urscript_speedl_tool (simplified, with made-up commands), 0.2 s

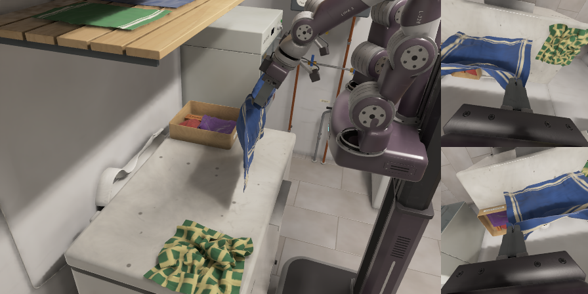R 203 433 1139, -39 91 14, -34 0 -94, 3. L 120 433 914, -39 91 14, -34 0 -94, 2. Base. Camera 812, 1 54 84, 100 -2 0

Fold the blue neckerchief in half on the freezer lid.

right: speedl(in_tool([-0.016, -0.004, -0.087, 0.01, -0.07, -0.01]), a=5)
right: rq_move(252)
left: speedl(in_tool([-0.014, 0.003, -0.086, 0.03, -0.12, -0.01]), a=5)
left: rq_move(255)
set_base([0.000, 0.000, 0.00])
